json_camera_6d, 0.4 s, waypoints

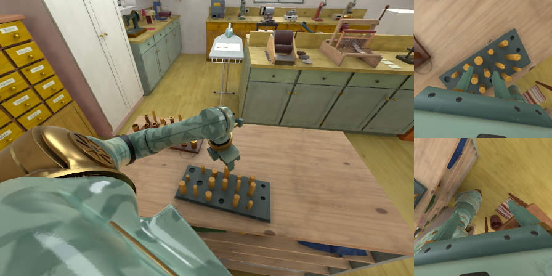R 444 257 87, -1 71 70, 70 50 -51, 110. L 68 85 571, 22 60 77, 51 61 -61, 42. Base. Camera 613, 0 -72 -70
{"right": {"position": [0.444, 0.257, 0.087], "rotation": [0.713, -0.488, 0.504, 0.701, 0.502, -0.506], "gripper": 0.110}, "left": {"position": [0.068, 0.085, 0.571], "rotation": [0.833, -0.527, 0.170, 0.508, 0.605, -0.613], "gripper": 0.042}, "base": [0.000, 0.000, 0.000]}

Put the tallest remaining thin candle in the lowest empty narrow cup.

{"right": {"position": [0.444, 0.257, 0.087], "rotation": [0.713, -0.488, 0.504, 0.701, 0.502, -0.506], "gripper": 0.110}, "left": {"position": [0.115, 0.129, 0.559], "rotation": [0.823, -0.552, 0.133, 0.504, 0.603, -0.619], "gripper": 0.042}, "base": [0.000, 0.000, 0.000]}
